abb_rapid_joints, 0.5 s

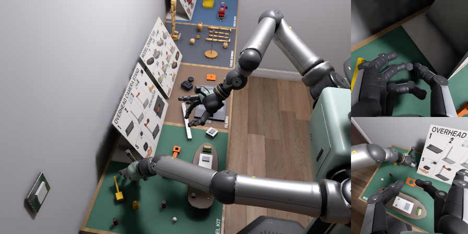R joints 121 45 -102 127 -61 -16 -122, 573 -94 326, 65 30 -70, 42 -91 0, 24, tips 0 -22 144, 23 99 132, 0 20 146, -23 102 129. L joints 83 0 -121 37 -25 12 -163, 810 -22 23, 48 -38 -79, -62 -79 0, 13, tips 0 17 146, 23 -35 146, 0 -14 144, -23 22 98. Torso joints 719. Base. Camera 491 733 1188, 11 -69 -72, -98 -17 1
T_ROB_R: MoveAbsJ [120.7,45.1,-101.7,127.3,-61.0,-15.6,-122.3], vmax, fine, tool0;
T_ROB_R: g_MoveTo 24.4;
T_ROB_R: Set_thumb [0.0,-21.8,144.4];
T_ROB_R: Set_index [23.0,99.2,132.2];
T_ROB_R: Set_middle [0.0,20.3,146.3];
T_ROB_R: Set_ring [-23.0,102.4,129.0];
T_ROB_L: MoveAbsJ [82.5,0.1,-121.4,37.1,-24.8,11.9,-163.4], vmax, fine, tool0;
T_ROB_L: g_MoveTo 13.4;
T_ROB_L: Set_thumb [0.0,16.9,145.6];
T_ROB_L: Set_index [23.0,-34.8,146.4];
T_ROB_L: Set_middle [0.0,-14.2,144.2];
T_ROB_L: Set_ring [-23.0,21.7,97.6];
Set_torso [719.2];
Set_base [0.0,0.0,0.0];

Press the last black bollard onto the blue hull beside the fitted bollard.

T_ROB_R: g_MoveTo 24.3;
T_ROB_R: Set_thumb [0.0,-22.2,144.8];
T_ROB_R: Set_index [23.0,102.6,128.9];
T_ROB_R: Set_middle [0.0,20.4,146.2];
T_ROB_R: Set_ring [-23.0,101.8,129.7];
T_ROB_L: g_MoveTo 0.0;
T_ROB_L: Set_thumb [0.0,7.2,142.5];
T_ROB_L: Set_index [23.0,-35.3,146.4];
T_ROB_L: Set_middle [0.0,-7.4,141.3];
T_ROB_L: Set_ring [-23.0,21.8,97.4];
